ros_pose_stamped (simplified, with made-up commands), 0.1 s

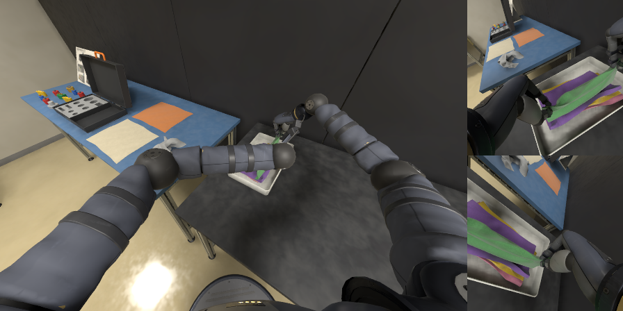R 680 -309 116, 9 -10 -99, 73 69 0, 0, tips 10 41 125, 17 51 125, 6 45 63, -10 43 56, -22 42 51. L 535 -175 105, 25 -28 -93, -75 -66 0, 0, tips 13 -30 123, 18 -44 123, 7 -45 63, -10 -43 56, -22 -42 51. Base. Head -8 46. Camera 130 -12 582, 69 -10 -72, -14 -99 0
right_pose: {position: {x: 0.6797, y: -0.3092, z: 0.1160}, orientation: {x: 0.394, y: 0.917, z: -0.029, w: 0.062}}
right_gripper: {position: 0.0000}
right_thumb: {thumb_x: 0.0097, thumb_y: 0.0407, thumb_z: 0.1252}
right_index: {index_x: 0.0171, index_y: 0.0506, index_z: 0.1254}
right_middle: {middle_x: 0.0064, middle_y: 0.0448, middle_z: 0.0626}
right_ring: {ring_x: -0.0104, ring_y: 0.0431, ring_z: 0.0558}
right_little: {little_x: -0.0218, little_y: 0.0418, little_z: 0.0510}
left_pose: {position: {x: 0.5347, y: -0.1749, z: 0.1047}, orientation: {x: 0.894, y: -0.406, z: 0.172, w: 0.077}}
left_gripper: {position: 0.0000}
left_thumb: {thumb_x: 0.0133, thumb_y: -0.0302, thumb_z: 0.1235}
left_index: {index_x: 0.0182, index_y: -0.0442, index_z: 0.1233}
left_middle: {middle_x: 0.0065, middle_y: -0.0448, middle_z: 0.0628}
left_ring: {ring_x: -0.0099, ring_y: -0.0431, ring_z: 0.0560}
left_little: {little_x: -0.0217, little_y: -0.0419, little_z: 0.0508}
base: {forward: 0.0000, left: 0.0000, turn_left: 0.000}
head: {pan: -0.141, tilt: 0.802}

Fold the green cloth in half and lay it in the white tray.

right_pose: {position: {x: 0.6874, y: -0.3009, z: 0.1060}, orientation: {x: 0.395, y: 0.916, z: -0.024, w: 0.065}}
right_thumb: {thumb_x: 0.0177, thumb_y: 0.0673, thumb_z: 0.1150}
right_index: {index_x: 0.0216, index_y: 0.0266, index_z: 0.1141}
right_middle: {middle_x: 0.0064, middle_y: 0.0448, middle_z: 0.0625}
right_ring: {ring_x: -0.0106, ring_y: 0.0435, ring_z: 0.0555}
right_little: {little_x: -0.0211, little_y: 0.0410, little_z: 0.0518}
left_pose: {position: {x: 0.5425, y: -0.1656, z: 0.0953}, orientation: {x: 0.894, y: -0.406, z: 0.175, w: 0.076}}
left_thumb: {thumb_x: 0.0174, thumb_y: -0.0495, thumb_z: 0.1177}
left_index: {index_x: 0.0218, index_y: -0.0273, index_z: 0.1143}
left_middle: {middle_x: 0.0066, middle_y: -0.0446, middle_z: 0.0626}
left_ring: {ring_x: -0.0100, ring_y: -0.0433, ring_z: 0.0559}
left_little: {little_x: -0.0213, little_y: -0.0419, little_z: 0.0507}
